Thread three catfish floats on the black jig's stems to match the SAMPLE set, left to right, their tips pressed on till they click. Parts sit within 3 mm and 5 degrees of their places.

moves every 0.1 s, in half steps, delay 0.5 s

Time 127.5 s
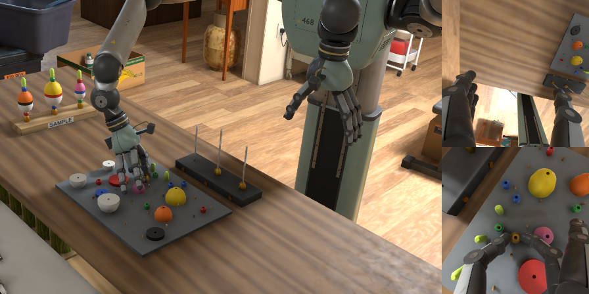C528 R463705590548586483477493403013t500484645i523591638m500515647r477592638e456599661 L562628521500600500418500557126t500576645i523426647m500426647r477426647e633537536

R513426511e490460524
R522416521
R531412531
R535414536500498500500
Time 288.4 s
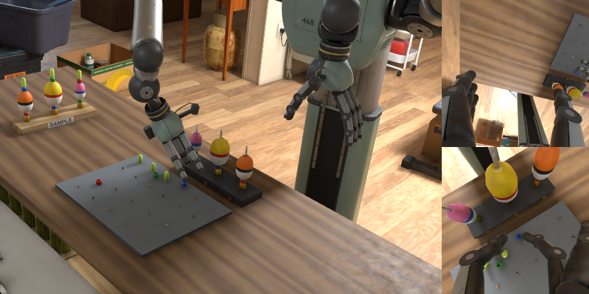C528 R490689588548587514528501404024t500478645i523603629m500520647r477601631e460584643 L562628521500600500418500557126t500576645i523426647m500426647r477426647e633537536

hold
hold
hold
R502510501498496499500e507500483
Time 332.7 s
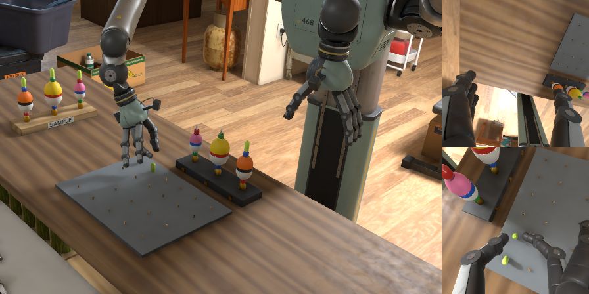C528 R466694604547586483465501406022t500480645i523602629m500519647r477602629e453589677 L562628521500600500418500557126t500576645i523426647m500426647r477426647e633537536

R506510500
R508520501
R507528503
R504530501
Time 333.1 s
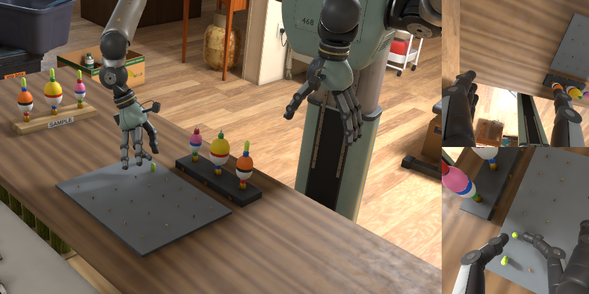C528 R466695604547587483465500406022t500480645i523602629m500519647r477602629e453589677 L562628521500600500418500557126t500576645i523426647m500426647r477426647e633537536

R502528501
R502522501
R504516501
R504510501
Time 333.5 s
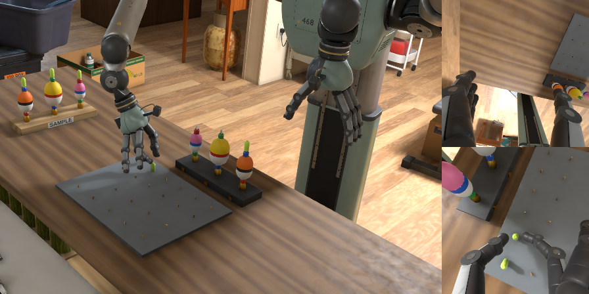C528 R466698605547587483465501406022t500480645i523602629m500519647r477602629e454591676 L562628521500600500418500557126t500576645i523426647m500426647r477426647e633537536

hold
hold
Rt500502500m500498500
Rt500505500m500494500
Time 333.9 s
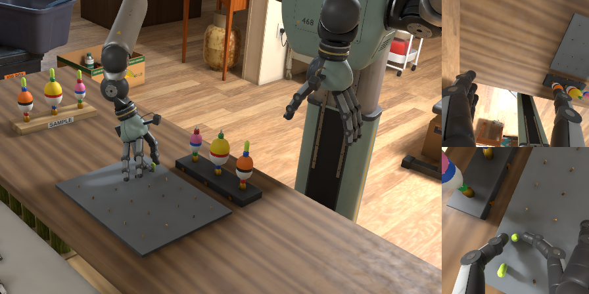C528 R466705605547587483465501406022t500480645i523602629m500519647r477602629e454594674 L562628521500600500418500557126t500576645i523426647m500426647r477426647e633537536

hold
Rt500505500m500494500
Rt500505500m500494500
Rt500505500m500494500
Rt500502499m500496498r500500501
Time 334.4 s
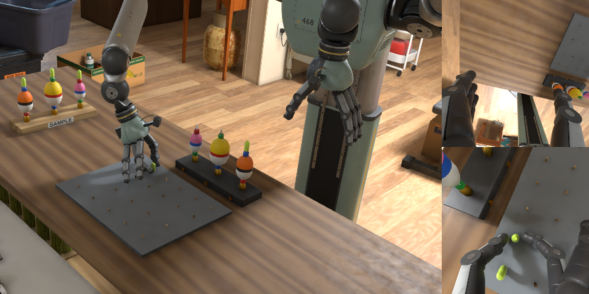C528 R466706605547587483465501406020t500480645i523602629m500518647r477602629e454595674 L562628521500600500418500557126t500576645i523426647m500426647r477426647e633537536

Rt500504498i500496504m500492496r500498502
Ri500494505r500495504
Rt500506498m500491497r500494505
Ri500494505r500494505
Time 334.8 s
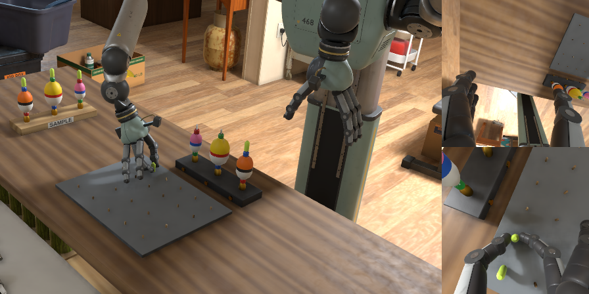C528 R466706605547587483465501406010t500485645i523602629m500513648r477602629e454595674 L562628521500600500418500557126t500576645i523426647m500426647r477426647e633537536

Ri500494505r500494505
Ri500494504r500493505
Ri500499501r500493504
hold
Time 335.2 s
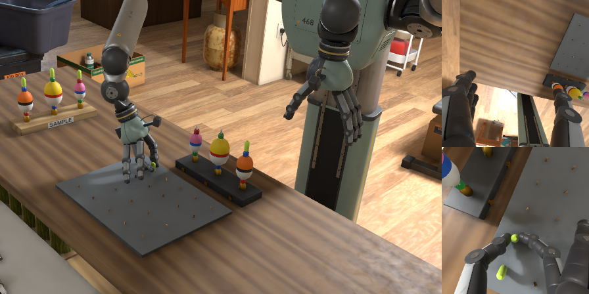C528 R466706605547587483465501406009t500485645i523598633m500512647r477599632e454595674 L562628521500600500418500557126t500576645i523426647m500426647r477426647e633537536

R503498499i500499500r500496503
Ri500500499
hold
Ri500496502
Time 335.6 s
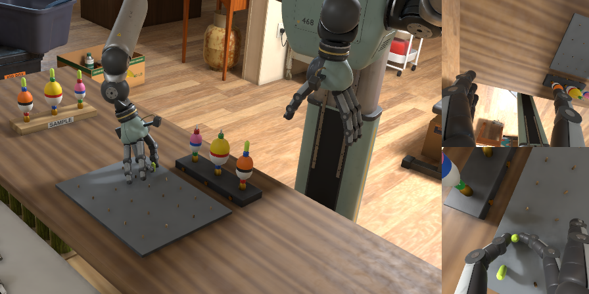C528 R466706605547587483465501406008t500486645i523591638m500512647r477592637e454595674 L562628521500600500418500557126t500576645i523426647m500426647r477426647e633537536

Rr500499500
hold
R504494501t500509497m500486494
R504488501t500514495i500497502m500479490r500498501
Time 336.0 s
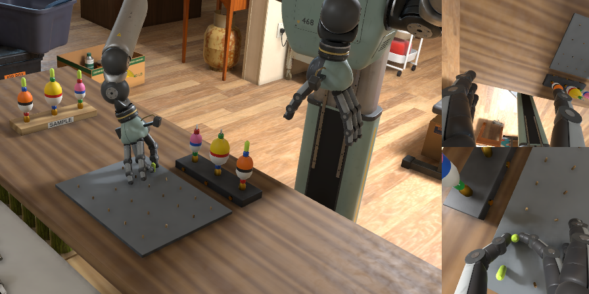C528 R466706604547587483465501406008t500486645i523591638m500512647r477588640e454595674 L562628521500600500418500557126t500576645i523426647m500426647r477426647e633537536

R502476501t500515493i500495503m500476488r500495503
R503462499i500494503r500493504
R507444498500498500500i500494503e499470508
R516426498500494500500i500495503r500495502e498464510
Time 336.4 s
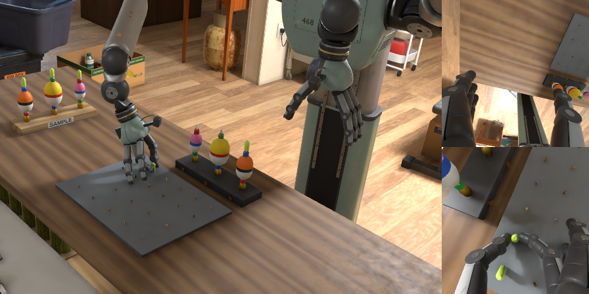C528 R466706604547587483465500406008t500486645i523588640m500512647r477588640e454595674 L562628521500600500418500557126t500576645i523426647m500426647r477426647e633537536

R527414496500488500500t500514494i500496502m500475488e497462507
R541408495500484500500e499458504
R552406493500478500500
R559406491500474500500
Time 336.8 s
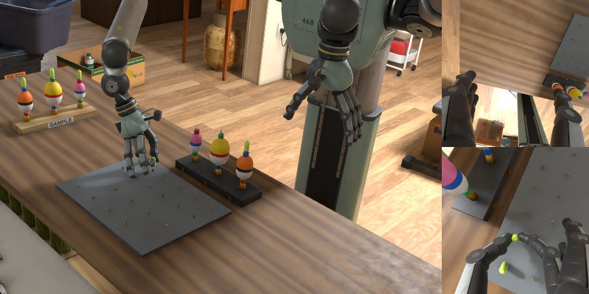C528 R467699604547587483465500406007t500487645i523583643m500512647r477582643e454593676 L562628521500600500418500557126t500576645i523426647m500426647r477426647e633537536

R566412490501474498500
R575420489501476498500
R584442488501482498500m500476488r500499501
R591472489501490498500e501486470
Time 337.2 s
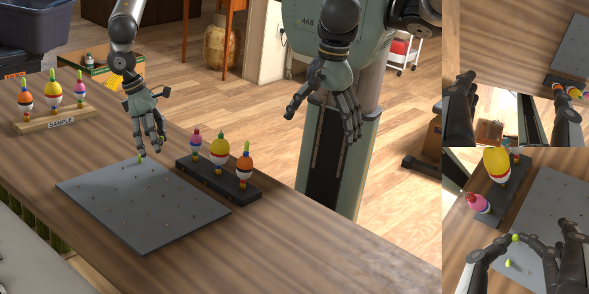C528 R473681604548587487474500404007t500487645i523578645m500512647r477579644e453584679 L562628521500600500418500557126t500576645i523426647m500426647r477426647e633537536

R586492489
R572498492
R555500496
R533498498
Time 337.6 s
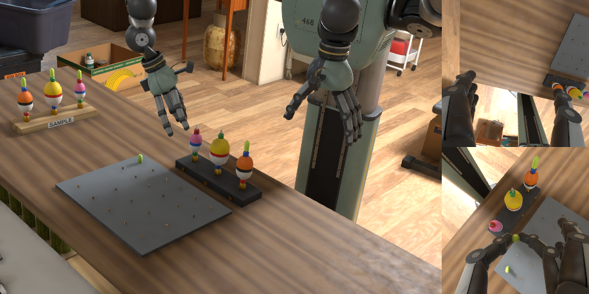C528 R488663601550587495491500400007t500487645i523578645m500512647r477579644e454577677 L562628521500600500418500557126t500576645i523426647m500426647r477426647e633537536

R520498499
hold
hold
hold
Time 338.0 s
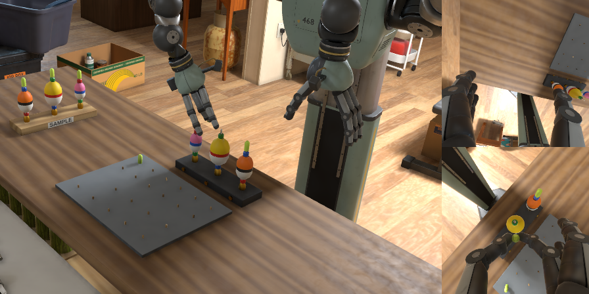C528 R505662599550587498494500400007t500487645i523578645m500512647r477578645e454575672 L562628521500600500418500557126t500576645i523426647m500426647r477426647e633537536

hold
R510502502497500501500
R518504503496500500500
R522508504496500500500
R518514503496500500500
R512516503496500500500
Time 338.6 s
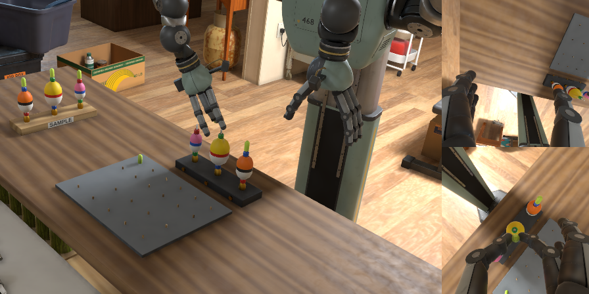C528 R508662599550586497494500400007t500487645i523578645m500512647r477578645e454576671 L562628521500600500418500557126t500576645i523426647m500426647r477426647e633537536

R506514502
R501514503
R502514501
R502514501
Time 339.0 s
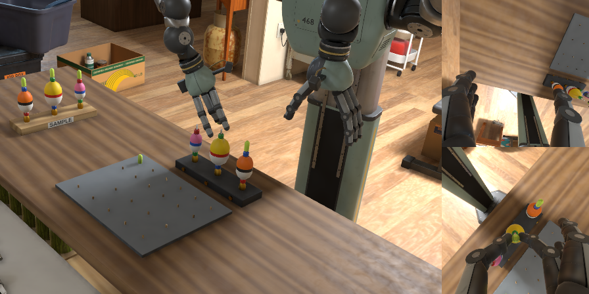C528 R511663599550587495494498400007t500487645i523578645m500512647r477578645e454577671 L562628521500600500418500557126t500576645i523426647m500426647r477426647e633537536

R502512501
R502512501
R502512501
R501514503
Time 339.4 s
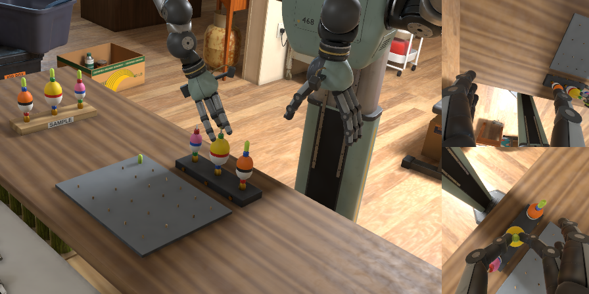C528 R512667599550586494494496400007t500487645i523578645m500512647r477578645e454579671 L562628521500600500418500557126t500576645i523426647m500426647r477426647e633537536

R503516503
hold
R502512501
R502506501
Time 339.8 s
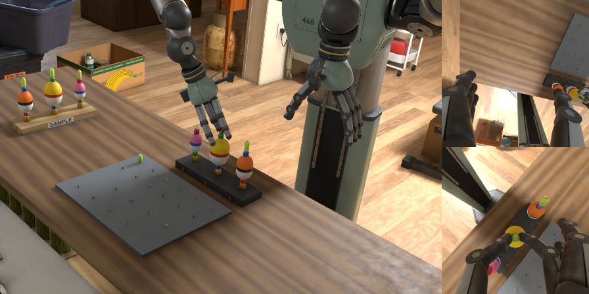C528 R512669599550586494495496400006t500487645i523578645m500512647r477578645e454581671 L562628521500600500418500557126t500576645i523426647m500426647r477426647e633537536

R501498503
R501492503
R504490501
R504490501e502488494
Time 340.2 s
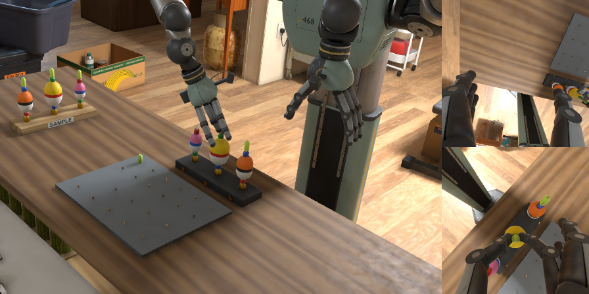C528 R512670599550586493495495400006t500488644i523578645m500512647r477578645e454581671 L562628521500600500418500557126t500576645i523426647m500426647r477426647e633537536

hold
hold
hold
Rt500511495m500481491
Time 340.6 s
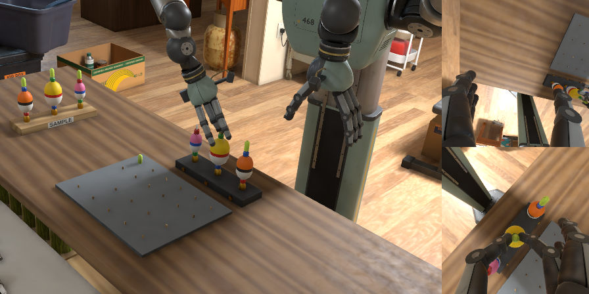C528 R512669599550587494494496400007t500487645i523578645m500512647r477578645e454581671 L562628520500600500418500557126t500576645i523426647m500426647r477426647e633537536

Rt500504499m500493498
Rt500499500m500501500
hold
R501496503t500499499
Rm500500499
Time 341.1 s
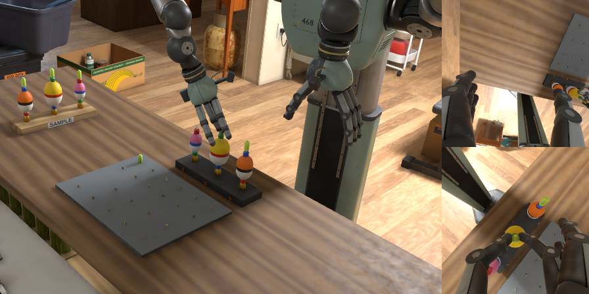C528 R512669599550587494494496400007t500487645i523578645m500512647r477578645e454580670 L562628521500600500418500557126t500576645i523426647m500426647r477426647e633537536

Rt500497499m500502499
Rt500495500i500508496m500506499r500508496
Ri500516491m500505499r500514492
Rt500497501i500517490m500503500r500519488
R502496501t500499500i500516490r500515490
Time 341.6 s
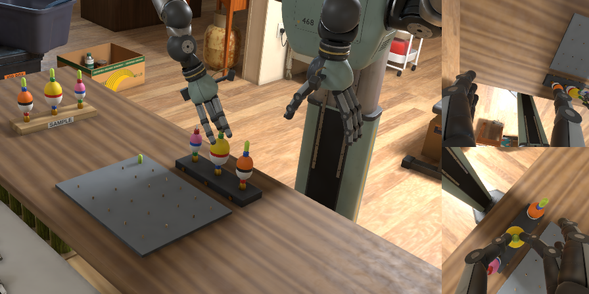C528 R512668599550586494495496400011t500485645i523578645m500514648r477578645e454579671 L562628521500600500418500557126t500576645i523426647m500426647r477426647e633537536

R502486501i500510492m500499500r500511492
R497474501t500499500i500507494m500501500r500507494
R485464505m500501500
R470458512i500503498r500503498
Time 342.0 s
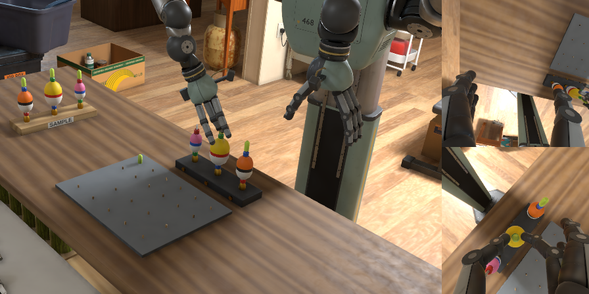C528 R512668599550586494495496400018t500482645i523584642m500518647r477584642e454579671 L562628521500600500418500557126t500576645i523426647m500426647r477426647e633537536

R443466518502502501500
R421482525502506501500
R409498529502512501500
R409512529502514501500m500499500e503502536
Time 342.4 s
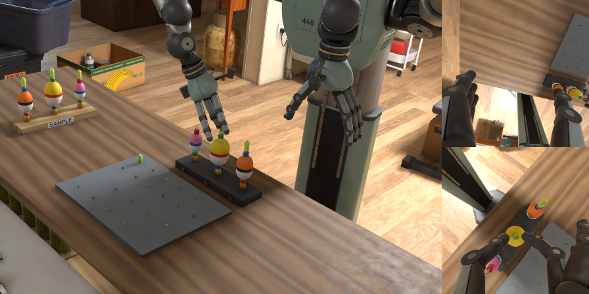C528 R512666599550587494494496400020t500481645i523600631m500519647r477599632e454578672 L562628521500600500418500557126t500576645i523426647m500426647r477426647e633537536

R410526527502514501500
R414538526504514500500
R423550526504514500500
R429558521502516501500
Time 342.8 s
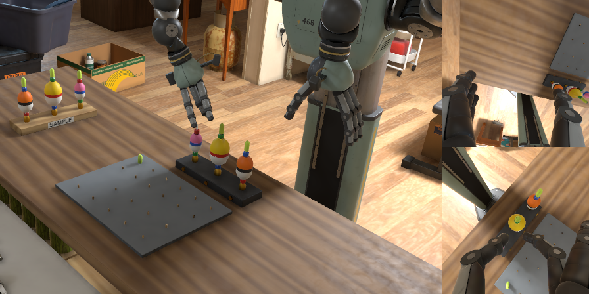C528 R500659603550587493492496400022t500480645i523603629m500519647r477603629e454576680 L562628521500600500418500557126t500576645i523426647m500426647r477426647e633537536

R436564520501516503500
R438570521502516501500
R445572519502512501500
R455568515502510501500e497518475
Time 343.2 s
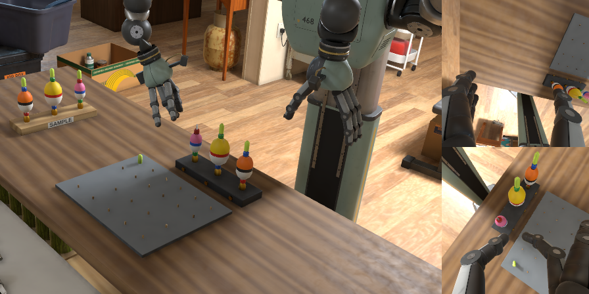C528 R480664608549586489481498402021t500480645i523603629m500519647r477602629e454578687 L562628521500600500418500557126t500576645i523426647m500426647r477426647e633536536

R470560512
R481546505501504503500
R491534505
R499520502
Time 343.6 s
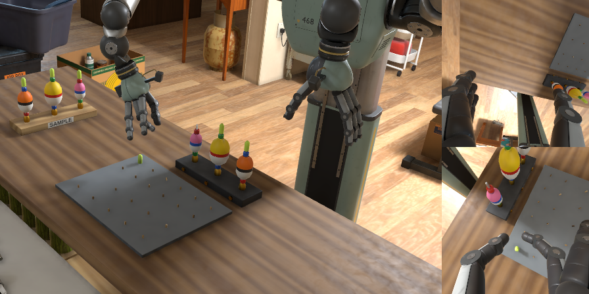C528 R466677612548586485471499404021t500480645i523603629m500519647r477602629e454583688 L562628521500600500418500557126t500576645i523426647m500426647r477426647e633536536

hold
hold
R502498501
R502498501
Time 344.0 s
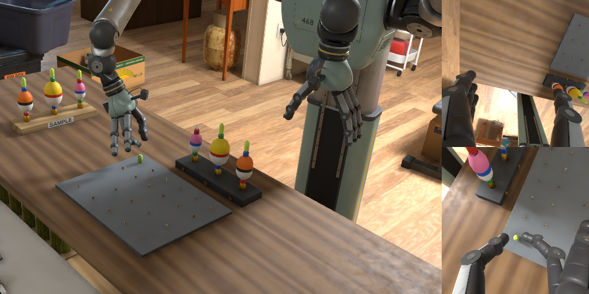C528 R456692615548586483465501406021t500480645i523603629m500519647r477602629e454587684 L562628521500600500418500557126t500576645i523426647m500426647r477426647e633537536

R502500501
R504508501
R504520501
R504528501
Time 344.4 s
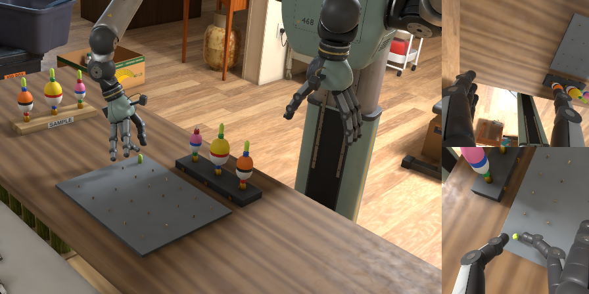C528 R456695615547587483465501406021t500480645i523603629m500519647r477602629e454589683 L562628521500600500418500557126t500576645i523426647m500426647r477426647e633537536

R504532501
R504528501
R504522501
R502514501
R502508501
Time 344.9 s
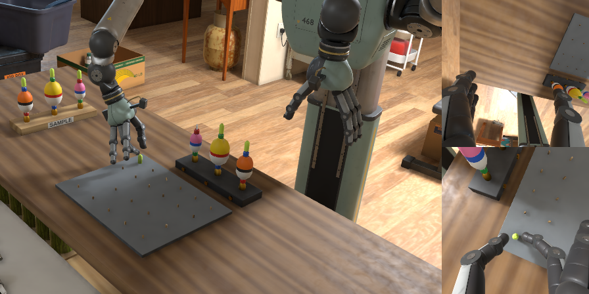C528 R456698615547587483465501406021t500480645i523603629m500519647r477602629e454590682 L562628521500600500418500557126t500576645i523426647m500426647r477426647e633537536

hold
R504500501
Rt500502500m500498500
Rt500505500m500495500
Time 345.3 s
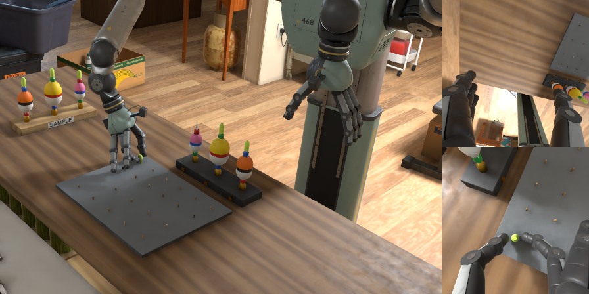C528 R456705615547587483465501406021t500480645i523603629m500519647r477602629e454593680 L562628521500600500418500557126t500576645i523426647m500426647r477426647e633537536

Rm500495500
Rt500505500m500495500
Rt500505500m500495500
Rt500505500m500494500
Rt500502499m500496498
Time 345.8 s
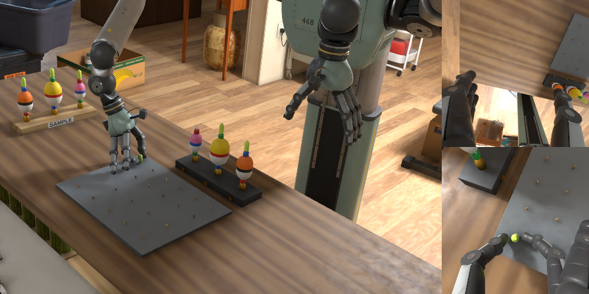C528 R456706615547587483465501406020t500480645i523603629m500518647r477602629e454594679 L562628521500600500418500557126t500576645i523426647m500426647r477426647e633537536

Rt500503498i500497502m500493496r500497502
Ri500495504r500495504
Rt500506498i500494505m500492497r500494505
Ri500494505r500494505
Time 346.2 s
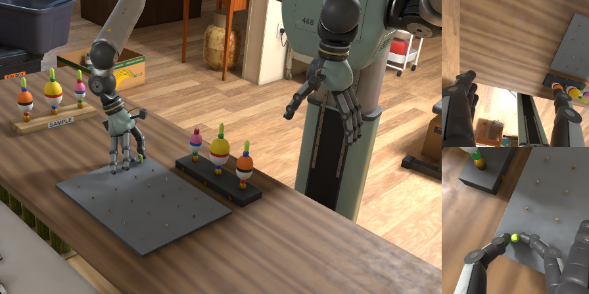C528 R456706616547587483465501406011t500485645i523603629m500514647r477602629e454594679 L562628521500600500418500557126t500576645i523426647m500426647r477426647e633537536

Ri500494505r500494505
Ri500494504r500494504
Rt500506498i500497502m500489496
R502492501t500511496i500498501m500482493
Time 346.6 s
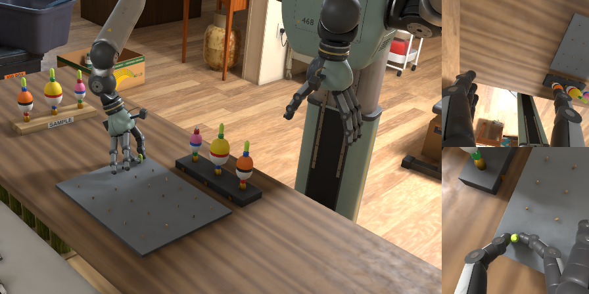C528 R456706616547587483465501406009t500485645i523600632m500512646r477600632e454594679 L562628521500600500418500557126t500576645i523426647m500426647r477426647e633537536

R502484501t500515494i500496503m500476489r500495503
R503466499t500515493i500494504r500493504
R504450500i500494504r500493504e498474510
R513430501498498499500i500497502r500493504e498466521
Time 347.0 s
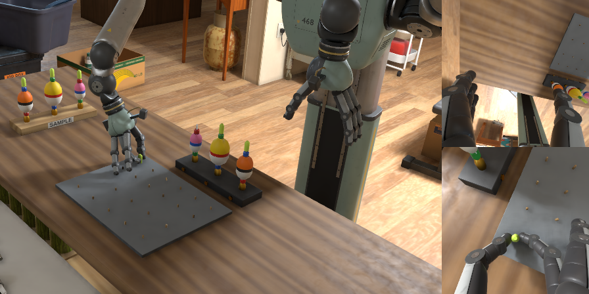C528 R456706616547587483465501406008t500486645i523593637m500513647r477593637e454594679 L562628521500600500418500557126t500576645i523426647m500426647r477426647e633537536

R523416503500494500500i500498501r500494503e499466525
R539406500500490500500e500464526
R553406502500486500500
R564408502500486500500i500498501r500498501
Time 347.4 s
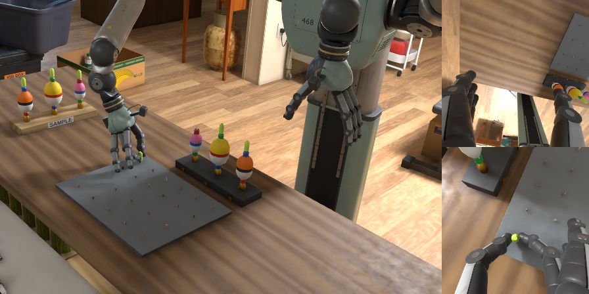C528 R456702616547587483465501406007t500487645i523589640m500512647r477587640e454592681 L562628521500600500418500557126t500576645i523426647m500426647r477426647e633537536

R572416503500488500500
R584444505501490498500
R590472506
R580488504i500498501
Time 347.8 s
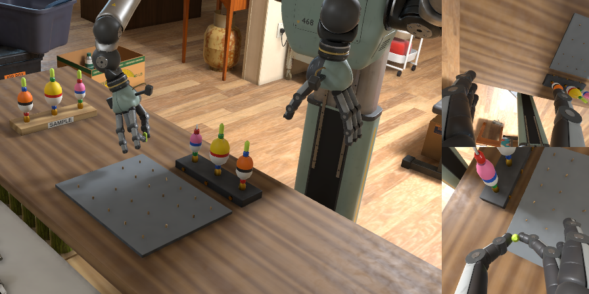C528 R461685616547587484468500405007t500487644i523585642m500512647r477580644e454585688 L562628521500600500418500557126t500576645i523426647m500426647r477426647e633537536

R566494502
R547498501e499496497
R529500503
R514498501
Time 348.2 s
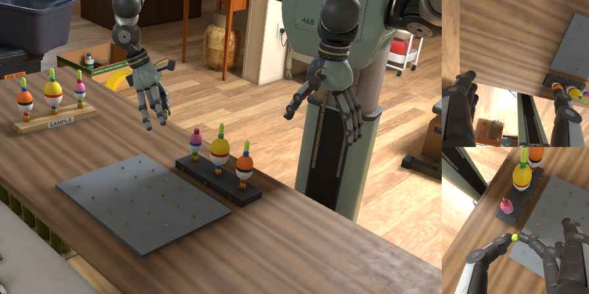C528 R476669617548587488477500403007t500487644i523583643m500512647r477578645e455581694 L562628521500600500418500557126t500576645i523426647m500426647r477426647e633537536

hold
hold
hold
R511500500498500499500
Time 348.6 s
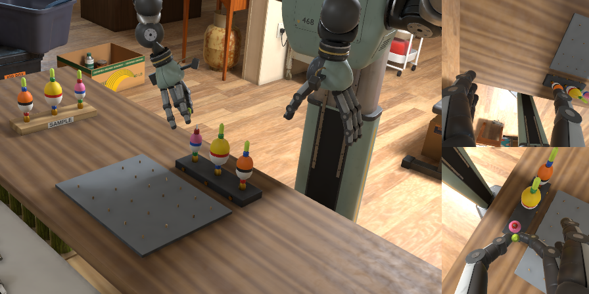C528 R490668617549587489478500402007t500487644i523582644m500512647r477578645e456581696 L562628521500600500418500557126t500576645i523426647m500426647r477426647e633537536

R520504497496500500500
R522510498
R518514498497500501500
R512514498497500501500
R506512500
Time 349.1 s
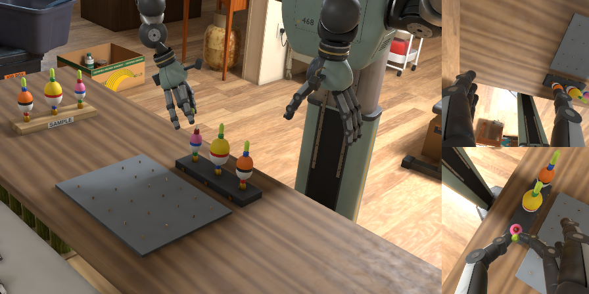C528 R492668617549587489478500402007t500487644i523582644m500512647r477578645e456581696 L562628521500600500418500557126t500576645i523426647m500426647r477426647e633537536

R502512501
R502514501
R504514501
R504514501
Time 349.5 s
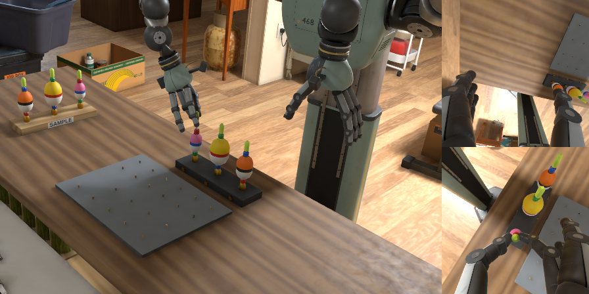C528 R495670617549586487478498402007t500487644i523582644m500512647r477578645e456582696 L562628521500600500418500557126t500576645i523426647m500426647r477426647e633537536

R502512501
R502512501
R502514501
R504516501
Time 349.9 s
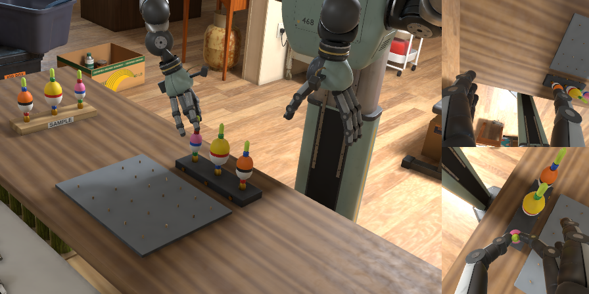C528 R496673616549586487478497402007t500487644i523582644m500512647r477578645e456583696 L562628521500600500418500557126t500576645i523426647m500426647r477426647e633537536

hold
R502510501
R502504501
R502496501
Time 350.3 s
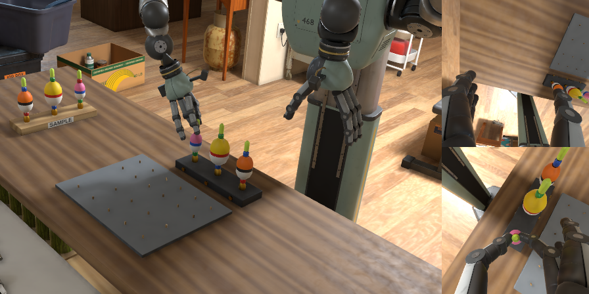C528 R496676616549586487478497402006t500487644i523582644m500512647r477578645e455584695 L562628521500600500418500557126t500576645i523426647m500426647r477426647e633537536

R502492501
R504488501
hold
hold
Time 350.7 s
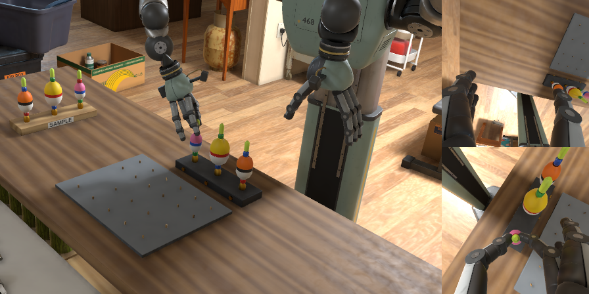C528 R496676616549586486478497402006t500488644i523582644m500512646r477578645e455584695 L562628521500600500418500557126t500576645i523426647m500426647r477426647e633537536

Rt500511496i500499500m500482492
Rt500504499m500494498
Rt500499500i500501500m500500499
Ri500501500m500500499
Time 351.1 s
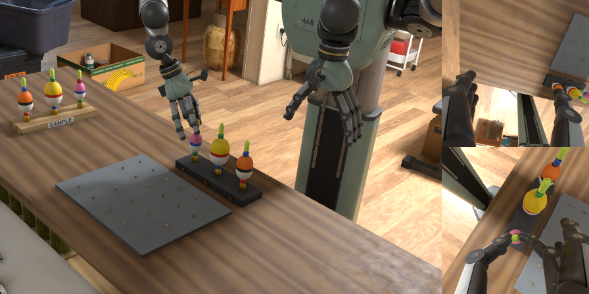C528 R496675616548586487478498402007t500487644i523582644m500512647r477578645e455584695 L562628521500600500418500557126t500576645i523426647m500426647r477426647e633537536

Rt500499499m500500499
Rm500501500
Rt500497500m500502500
Rt500494500i500507496m500506500r500508496
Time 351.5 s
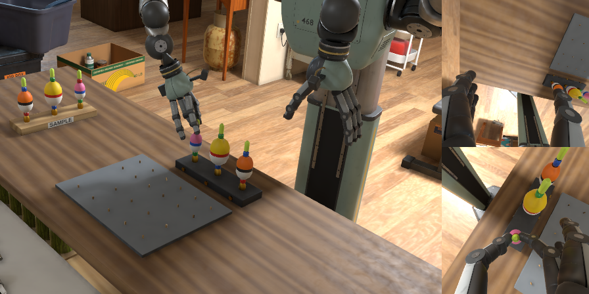C528 R496675616548587487478497403007t500487644i523581644m500512647r477578645e455584695 L562628521500600500418500557126t500576645i523426647m500426647r477426647e633537536

Ri500511493m500504499r500514492
R502498501t500497500i500511493r500519488
R502496501i500510493
R502486501i500510492r500511492
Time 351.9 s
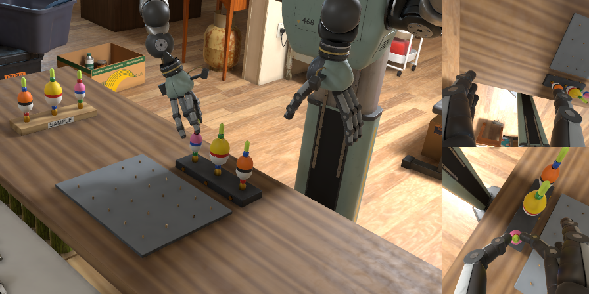C528 R496675616549586487478497402012t500485644i523582644m500515647r477578645e456583695 L562628521500600500418500557126t500576645i523426647m500426647r477426647e633537536

R502474501i500509493r500507495
R499456502
R490446504i500504497r500502498
R460452510e506482513
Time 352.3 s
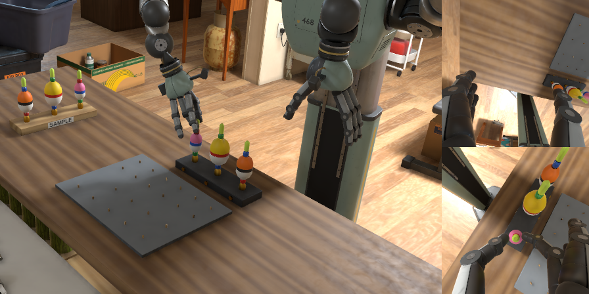C528 R496674616549586487478497402020t500480644i523592638m500519646r477593637e456584695 L562628521500600500418500557126t500576645i523426647m500426647r477426647e633537536

R431464516r500502498
R419476520503498499500r500504497
R419486520504498500500
R431490516504500501500r500502498
